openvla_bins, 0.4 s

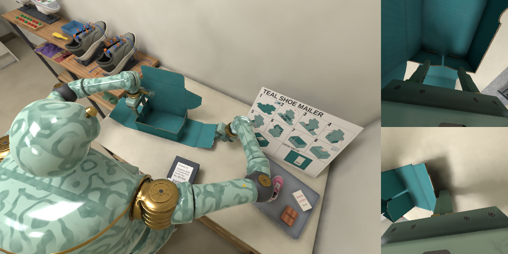R 133 58 929, -47 32 82, 83 48 29, 0. L -267 -94 922, -1 52 85, -32 80 -50, 68. Base. Camera 840, 1 -52 -85

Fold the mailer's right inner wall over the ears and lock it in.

96 119 132 126 135 124 1 128 128 128 128 128 128 159 128 128 128
